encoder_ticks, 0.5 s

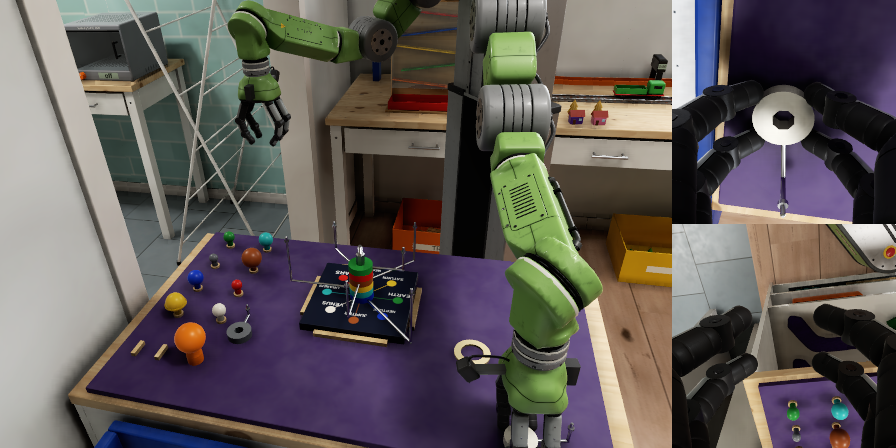R joints -4 -34 73 71 124 143 -8, 420 -173 953, 0 0 -100, -72 70 0, 39, tips 19 -28 147, 18 27 147, -18 28 147, -18 -28 147. L joints 60 37 -1 47 149 100 151, 350 654 807, 0 0 -100, -47 -88 0, 25, tips 18 20 147, 18 -21 147, -18 -21 146, -18 21 147. Torso joints 793. Base. Camera 717 969 1408, -32 -79 -52, -91 41 -6
2003,1663,2879,2859,3458,3675,1957,39,19,-28,147,18,27,147,-18,28,147,-18,-28,147,2725,2466,2042,2586,3746,3189,3769,25,18,20,147,18,-21,147,-18,-21,146,-18,21,147,793,0,0,2048

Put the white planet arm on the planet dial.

2004,1663,2879,2859,3458,3675,1957,39,19,-28,147,18,27,147,-18,28,147,-18,-27,147,2725,2446,2063,2616,3727,3231,3747,9,18,15,145,18,-11,144,-18,-12,143,-18,11,143,793,0,0,2048
